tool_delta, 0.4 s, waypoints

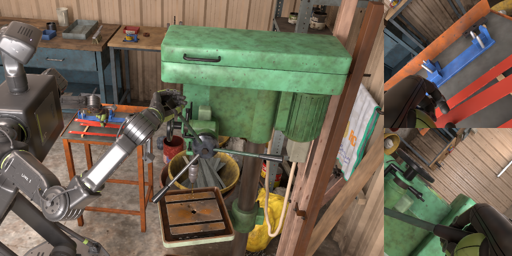R -4 535 956, 84 2 54, -54 14 83, 0, tips 19 55 119, 20 61 126, 5 40 120, -11 45 119, -27 50 109. L -440 1090 1698, -1 100 0, -8 0 -100, 7, tips 17 -31 107, 18 -60 108, 6 -45 63, -10 -42 56, -22 -42 51. Base. Camera 1864, 2 54 84, 100 -4 0

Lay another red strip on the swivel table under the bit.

R503497498500500501500t507519489i499478490m501498499r501498499l499501500 L500500496500499499493t501495496i501505497m500501501r500500500l500500501 B500500500
